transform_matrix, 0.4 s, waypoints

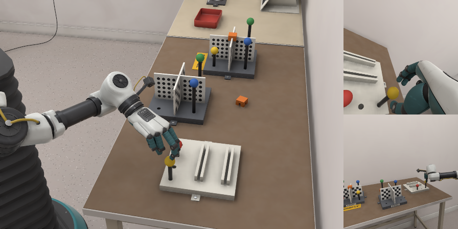R 342 -615 117, 6 -34 -94, 16 -93 34, 42, tips 15 18 124, 23 75 125, 7 75 126, -10 40 66, -21 39 60. Base. Camera -172 -1318 901, 48 63 -60, 78 -62 -3
matrix: 0.986 0.157 0.057 0.342 0.167 -0.926 -0.339 -0.615 -0.001 0.344 -0.939 0.117; gripper: 0.042; thumb: 0.015 0.018 0.124; index: 0.023 0.075 0.125; middle: 0.007 0.075 0.126; ring: -0.010 0.040 0.066; little: -0.021 0.039 0.060
base: 0.000 0.000 0.000

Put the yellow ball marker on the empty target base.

matrix: 0.987 0.149 0.054 0.343 0.159 -0.927 -0.339 -0.617 -0.001 0.343 -0.939 0.111; gripper: 0.036; thumb: 0.015 0.023 0.124; index: 0.023 0.070 0.125; middle: 0.007 0.069 0.126; little: -0.021 0.039 0.059
